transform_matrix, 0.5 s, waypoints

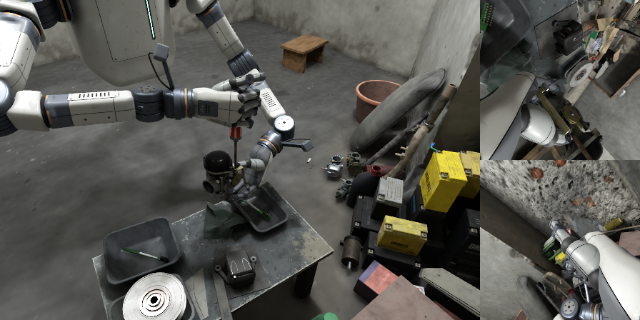R 413 142 608, -21 97 -9, 98 20 -2, 0, tips 66 94 80, 22 45 73, 5 45 75, -11 42 74, -30 52 77. L 436 59 399, 8 -95 30, -26 27 93, 58, tips 11 -16 126, 23 -86 125, 6 -94 126, -16 -90 121, -26 -83 109. Camera 901 -217 916, -64 42 -64, 56 83 -2
right matrix: 0.001 0.979 -0.205 0.413 0.096 0.204 0.974 0.142 0.995 -0.020 -0.093 0.608; gripper: 0.000; thumb: 0.066 0.094 0.080; index: 0.022 0.045 0.073; middle: 0.005 0.045 0.075; ring: -0.011 0.042 0.074; little: -0.030 0.052 0.077
left matrix: 0.963 -0.257 0.083 0.436 0.154 0.268 -0.951 0.059 0.222 0.928 0.298 0.399; gripper: 0.058; thumb: 0.011 -0.016 0.126; index: 0.023 -0.086 0.125; middle: 0.006 -0.094 0.126; ring: -0.016 -0.090 0.121; little: -0.026 -0.083 0.109

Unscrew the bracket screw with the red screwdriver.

right matrix: 0.002 0.887 -0.461 0.393 0.082 0.459 0.884 0.132 0.997 -0.040 -0.072 0.605; thumb: 0.064 0.096 0.080; index: 0.023 0.046 0.070; middle: 0.005 0.045 0.071; ring: -0.011 0.042 0.071
left matrix: 0.982 -0.184 -0.030 0.433 0.029 0.306 -0.952 0.058 0.185 0.934 0.306 0.404; gripper: 0.044; thumb: 0.016 -0.031 0.126; index: 0.021 -0.065 0.123; middle: 0.004 -0.082 0.124; ring: -0.012 -0.086 0.122; little: -0.027 -0.083 0.109
